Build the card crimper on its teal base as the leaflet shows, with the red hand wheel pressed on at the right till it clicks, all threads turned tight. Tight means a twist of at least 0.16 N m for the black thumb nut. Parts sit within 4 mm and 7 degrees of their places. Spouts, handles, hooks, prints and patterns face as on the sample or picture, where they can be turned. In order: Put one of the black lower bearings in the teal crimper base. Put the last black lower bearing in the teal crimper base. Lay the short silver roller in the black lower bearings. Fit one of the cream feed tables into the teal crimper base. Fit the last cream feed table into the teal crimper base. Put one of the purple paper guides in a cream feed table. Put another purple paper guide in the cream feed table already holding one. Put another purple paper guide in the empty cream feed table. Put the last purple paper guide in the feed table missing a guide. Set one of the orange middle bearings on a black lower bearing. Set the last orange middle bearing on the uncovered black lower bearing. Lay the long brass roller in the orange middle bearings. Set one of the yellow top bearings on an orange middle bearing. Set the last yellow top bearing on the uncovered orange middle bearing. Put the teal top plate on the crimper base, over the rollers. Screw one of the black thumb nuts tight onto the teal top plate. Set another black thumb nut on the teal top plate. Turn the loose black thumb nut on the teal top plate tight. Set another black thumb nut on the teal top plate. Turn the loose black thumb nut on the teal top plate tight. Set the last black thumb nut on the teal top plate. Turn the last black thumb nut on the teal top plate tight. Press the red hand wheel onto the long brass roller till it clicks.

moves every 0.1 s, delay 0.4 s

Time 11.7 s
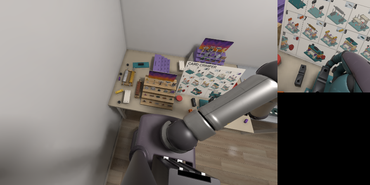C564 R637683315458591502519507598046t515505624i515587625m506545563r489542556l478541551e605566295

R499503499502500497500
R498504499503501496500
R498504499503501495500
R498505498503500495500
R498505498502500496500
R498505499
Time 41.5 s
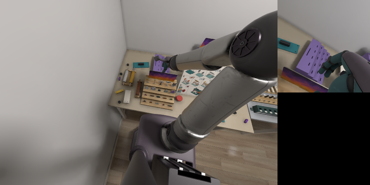C564 R542649369488599504519498598036t515521624i524572626m506573626r490540566l479539559e551529284

R462510517500473498500e492513529
R462511517500473498500e494515529
R462511517501473499500e495517530
R461511517501474499500e495518530
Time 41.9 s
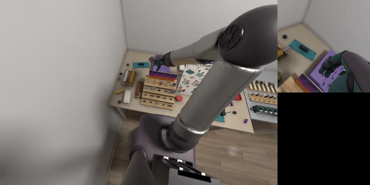C564 R530652375490599499491500600036t515521624i524572626m506573626r490540566l479539559e551532292

R461511517501474499500
R461512517501474498500
R462512516502473498500
R462512516502473499500
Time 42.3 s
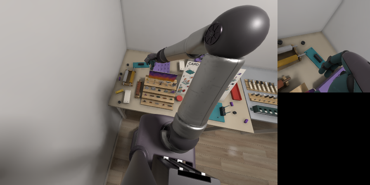C564 R518656380492600497463500593036t515521624i524572626m506573626r490540566l479539559e548536301

R462512516502473499500
R462512516502474499500
R462513516502474499500
R462516516502474499500
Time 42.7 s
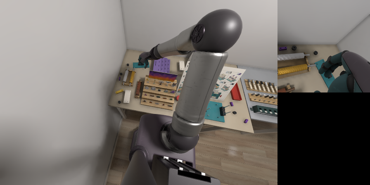C564 R506660386496600496439501579036t515521624i524572626m506573626r490540566l479539559e545542310

R462519516502474500500
R463525516502474500500
R463532516502474500500e480547533
R465544515502475499500
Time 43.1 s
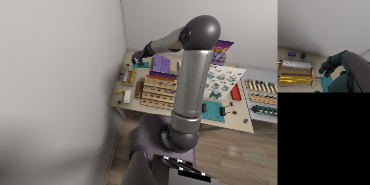C564 R495664391498600497419500559036t515521624i524572626m506573626r490540566l479539559e542550319

R468554513502478499500
R476561510502483500500
R485561506502489500500
R493550502
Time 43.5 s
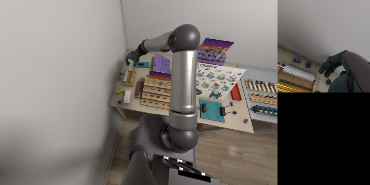C564 R483672397499600498406500534036t515521624i524572626m506573626r490540566l479539559e538561328

R497537500501497500500
R499521499
hold
hold
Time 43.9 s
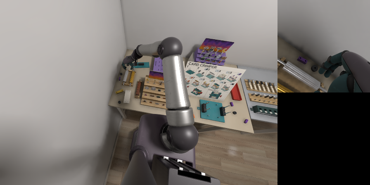C564 R475692400500600500401500516036t515521624i524572626m506573626r490540566l479539559e532583338

hold
hold
hold
hold
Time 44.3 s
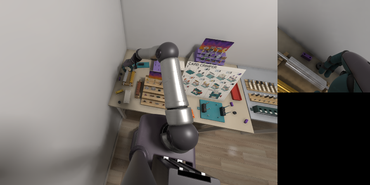C564 R475697401500600500401500515036t515521624i524572626m506573626r490540566l479539559e532587340

R502499499
R503499498
hold
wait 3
R497503497500501500500t500498500i500502499m500501499
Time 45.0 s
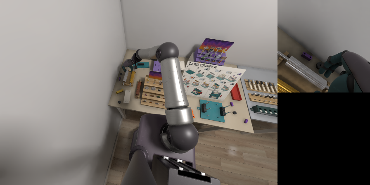C564 R475698401500600500401500515036t515521624i524572626m506573626r490540566l479539559e532587340

R492508494
R484517489500502500500m500501500
R478525485500503501500i500501500
R480530486
R485530489500502500500
R492526493
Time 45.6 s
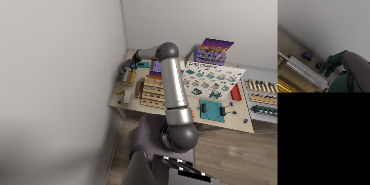C564 R475698400500600500401500515038t515520624i524573625m506573625r490540566l479539559e532588340

R497520496
R499513497
hold
hold
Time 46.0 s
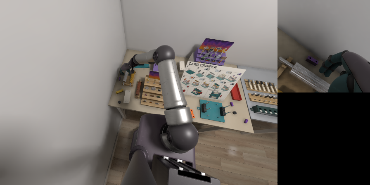C564 R469707396500600500402500518040t515520624i524574625m506574625r490540566l479539559e529593341

hold
hold
Rt500504500i500496500m500495500
hold
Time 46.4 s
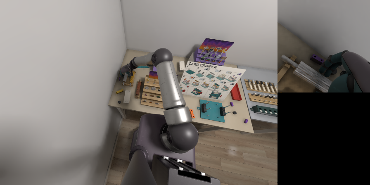C564 R467712396500600500402500518040t515520624i524574625m506574625r490540566l479539559e528597342

R501499499t500504500i500496500m500495500
Rt500503500i500496500m500495500
Rt500503500i500496500m500495500
Rt500503500i500496500m500495500
Rt500503500i500496500m500497500
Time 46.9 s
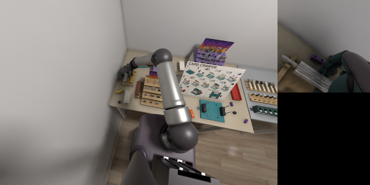C564 R467712396500600500402500518034t515522624i524571625m506570625r490540566l479539559e528597342

Rt500499500i500496500m500500499
Ri500496500
Rt500505499i499499500m500496499
Rt501515497i499496499m500492498r500500498l500501498
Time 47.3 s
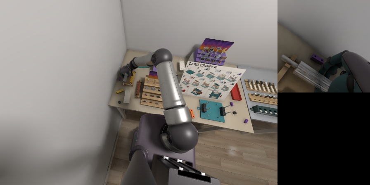C564 R467712396500600500402500518026t515525624i524566625m506565626r490540566l479539559e528597342

Rt502523493i499492497m499489496r500500497l501500497
Rt502523493i499491497m499489496l501501497
Ri499490496m499488495r500500497l501501497
Rr500500497
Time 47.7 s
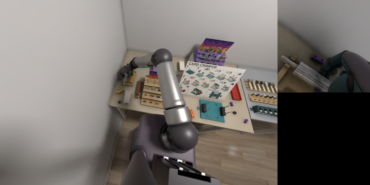C564 R467712396500600500402500518025t515524624i524564626m506565625r490540566l479539559e528597342

Rl500500498
Rt502522493i498490497r500500497l500500498
hold
Rr500501497l500501498
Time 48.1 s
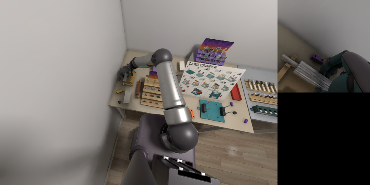C564 R467713396500600500402500518021t515528624i524564625m506564625r490540562l479540556e528597342

hold
hold
Rr500501499l500501499
hold
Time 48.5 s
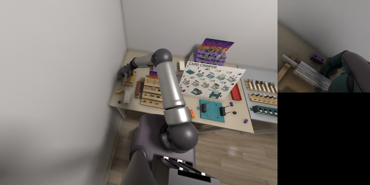C564 R467713396500600500402500518021t515527624i523564625m506563625r490541558l478541553e528597342

hold
R501491500m500488495r499501499l500500499e497494498
R501483499e497487497
R501466499e498472493
R502451498500501501500e501461490
R506436496500502501500
R513428493500503500500
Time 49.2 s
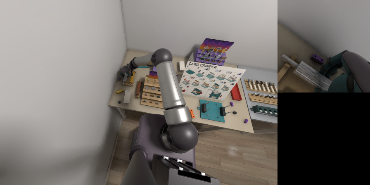C564 R468712396500600500402501518021t515527624i523564625m506563625r490542556l478542551e528597342

R522427489500505500500
R531429485500507500500
R540435481500509500500
R547441478500511500500
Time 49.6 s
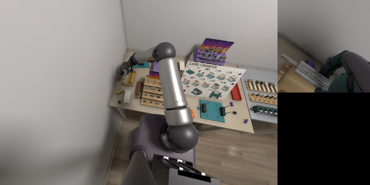C564 R468697395500600500402500520021t516527624i523564625m507563625r489542556l478542551e528587339

R554449474499513500500
R559455472499514500500e530450459
R562460471499515500500e529454457
R563462470500515499500t501522493i499491497r500501500e527457454
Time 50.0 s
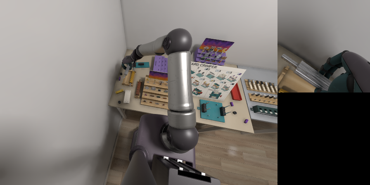C564 R477676392500600501404500527021t516527624i523564625m507563625r489542556l478542551e535567331

R564463470500515499500e524460452
R564463470500515499500e521463449
R565464470500515500500e516466448
R565465469500515500500
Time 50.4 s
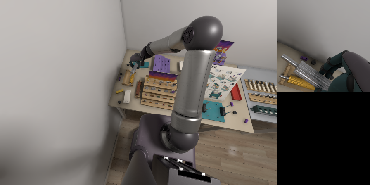C564 R495663384500600500409500541021t516527624i523564625m507563625r489542556l478542551e545550319

R566467469500516500500
R567470468499516500500
R568474468499516500500
R569478468499516500500
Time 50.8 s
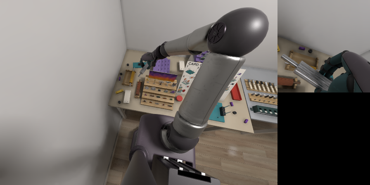C564 R514652375500600501417500555021t515527624i523564625m507563625r490543556l478542551e552539304

R570483467500517499500
R571488467500517499500
R571493467500517499500
R571497467500517500500
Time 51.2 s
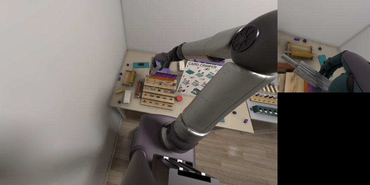C564 R534643366500600500427500568021t515527624i523564625m507563625r490543556l478542551e554531288

R571502467500517500500
R571507467500517500500
R570512467499517500500
R569517467499516500500
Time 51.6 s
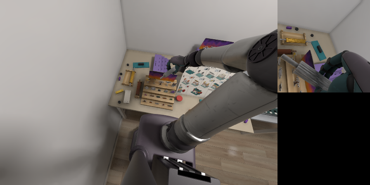C564 R556640356501600501441500581021t515527624i523564625m507563625r490543556l478542551e554527277

R568522468499516499500
R567526468500516499500
R566530469500516499500
R564533469500516499500
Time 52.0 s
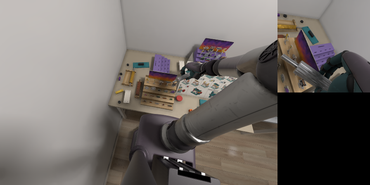C564 R578642346500600500456500590021t515527624i523564625m507563625r490543556l478542551e557527274

R563536470500515499500e543520513
R562537471500515499500
R561539471500515500500
R561539471500515500500
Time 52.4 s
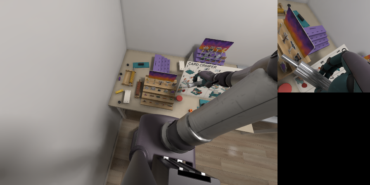C564 R598651337501600500472500596021t515527624i523564625m507563625r490543556l478542551e565530276

R561539470500515500500t500522493i499492498m499487494
R560539471500514499500
R560539471500514499500
R559539471500515499500
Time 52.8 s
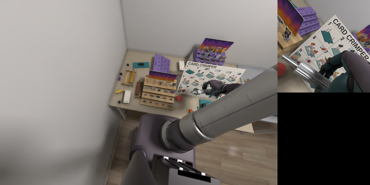C564 R617662328500600500488500599021t515527624i523564625m507563625r490543556l478542551e579536280

R558542472500514499500
R554545474500514499500e541543497
R542551479500510499500
R529553485500507499500
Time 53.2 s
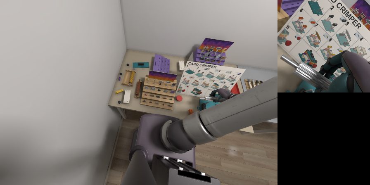C564 R636675320500600500503500600021t515527624i523564625m506563625r490543556l478542551e594546280

R515546492500504499500
R506534496
R501520498
hold
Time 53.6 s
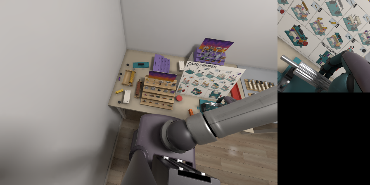C564 R652689312501600499517501599021t515527624i523564625m506563625r490543556l478542551e607559279

hold
R499499500
hold
hold
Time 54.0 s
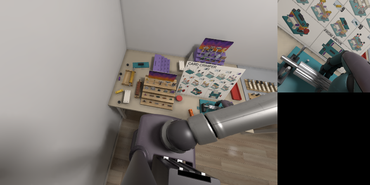C564 R655701311501600499519501598021t515527624i523564625m506563625r490543556l478542551e615569278

hold
hold
R497499500
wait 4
R499499499
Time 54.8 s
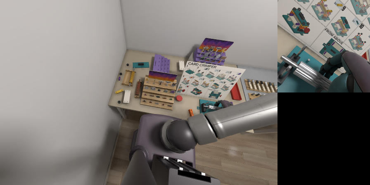C564 R655701311501600499519500598021t515527624i523564625m506563625r490543556l478542551e615570277

R499501499500500499500
R500503500
R501504500499500498500
R501505500499500498500
R500505499
R498505500
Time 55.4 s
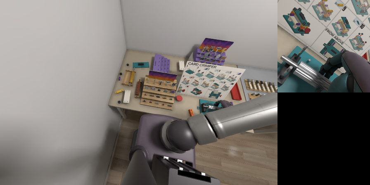C564 R655702311502600499519500598021t515527624i523564625m506563625r490543556l478542551e615570277

R496503500
R495502500501500500500
R496502499501500502500
R498503499501500503500
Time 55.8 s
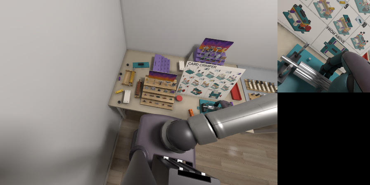C564 R655703311503600498519501598021t515527624i523564625m506563625r490543556l478542551e616571277

R500504499501500504500
R501505499
R501505499
R500504499500500501500
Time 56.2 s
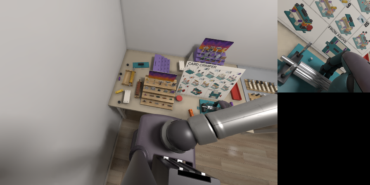C564 R654705312503600499519501598021t515527624i523564625m506563625r490543556l478542551e617572277

hold
hold
hold
hold
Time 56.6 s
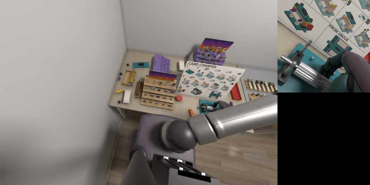C564 R655707311499600500519501598021t515527624i523564625m506563625r490543556l478542551e618575278

R499500499t501516496i500494499m499490496
Rt500506499i500498500m500496499
Rt500499500i500501500m500501500
Rt500497500i499503500m500503500
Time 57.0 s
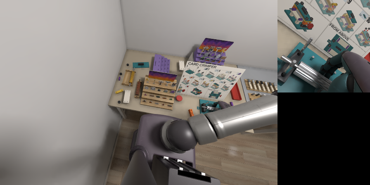C564 R655708311499600499519501598022t515527624i523564625m506563625r490543556l478542551e618576278

Rt500496500i500505500m500505500
Rt500495500i500507500m500508500r500498503l501499504
Rt500497500i500505500m500506500r500499503l500499503
Rt500499500m500503500r500498506l501498506
Rl500499503
hold
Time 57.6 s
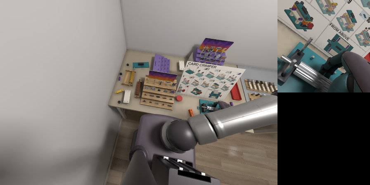C564 R655708311499600500519501598028t515524624i523567625m506566625r490543556l478542551e618576278

Rr500500502l500500502
Rr500500502
Rr500500502
Rr500500502l501500502
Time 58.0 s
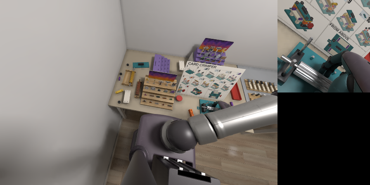C564 R655708311499600499519501598036t515521624i523572625m506572625r490541562l478539556e618576278

hold
R499498500
R499492499
R498484500
R496468500
R492454501500499500500
R479445502500495500500
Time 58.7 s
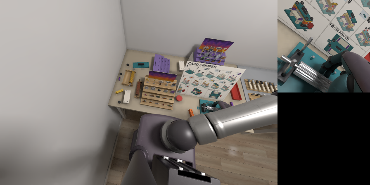C564 R655708311499600499519501598036t515521624i523572625m506572625r490541565l479539559e618576278

R465445504500491500500t500497500i500503500m500503500
R448452506500486500500e464454503
R437461508500484500500t500498500e464459503
R430468510500482501500e464463503
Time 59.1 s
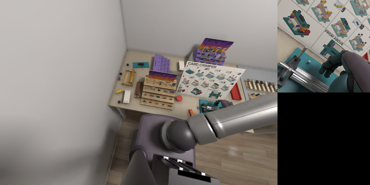C564 R654698312499600500519501598036t515521624i523572625m506572625r490541566l479539560e615570278

R427472510500481501500t500497500i500504500m500503500e464466502
R426473511500481501500
R426473511500481500500
R426473511500481500500m500501500
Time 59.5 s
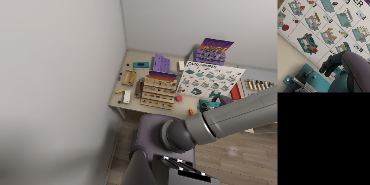C564 R639684314500600500505501600041t515519624i523575626m506575625r490541566l479539560e605555278

R427474510500481500500t501496500i500503500m500504500
R426475510500480501500
R426477510500480501500
R425480510500480501500
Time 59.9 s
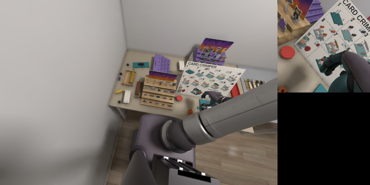C564 R617676318500600499485501599047t514516624i523578625m506578625r490541566l479539560e593545279

R425482510500480500500t500495500i500505500m500504500
R424485510500480500500
R423487510501480500500
R423490510501480501500
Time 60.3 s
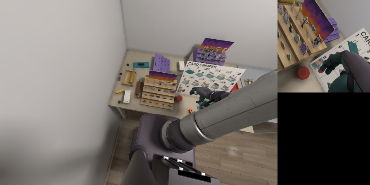C564 R595668321500600499465501594053t515513624i523581625m506581625r490541566l479539560e581536278

R423493510501480501500
R423496510500480501500
R423498510500480500500
R423501511500480500500
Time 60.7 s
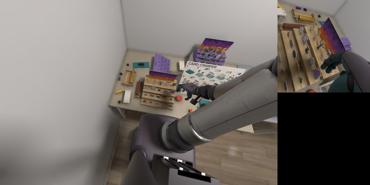C564 R571663325500600499446501584062t515508624i523585626m506585625r490541566l479539560e570531277

R423503510500480500500
R423506510500480501500
R424508510501480501500e494511536
R424510510501480501500
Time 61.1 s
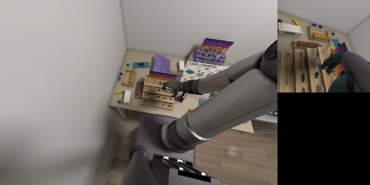C564 R548662329500600499429501571062t515508624i523586625m506585625r490541566l479539560e563529278

R424511510501480501500
R424513510500480501500
R424513510500480500500
R425514510501480500500
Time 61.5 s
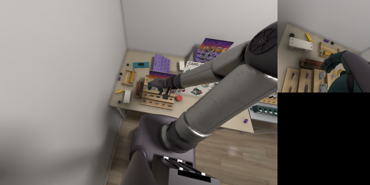C564 R524664332500600499416501554062t515508624i523586625m506585625r490541566l479539560e561531286

R425516510501481500500
R430525509501482501500
R437535508501484501500
R452546506500487501500
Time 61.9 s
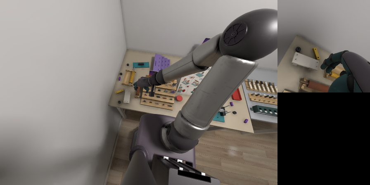C564 R501668336500600499406501535062t515508624i523586625m506585625r490541566l479539560e558537300

R468551504500491501500
R483546501
R493535500
R498520500
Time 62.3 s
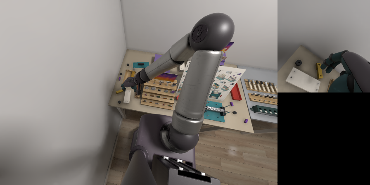C564 R480677339500600500401500516062t515508624i523586625m506585625r490541566l479539560e548547315

R500509499501500500500
R500503499
hold
hold
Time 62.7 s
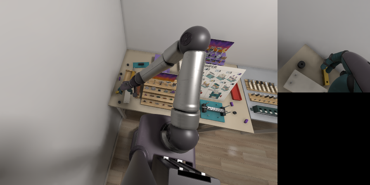C564 R474690340500600499401500510062t515508624i523586625m506585625r490541566l479539560e548564330

hold
hold
hold
R502500498
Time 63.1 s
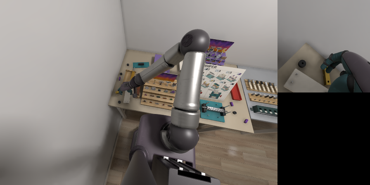C564 R473692340500600500401500510062t515508624i523586625m506585625r490541566l479539560e551568332

R503500498
hold
hold
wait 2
R501504499
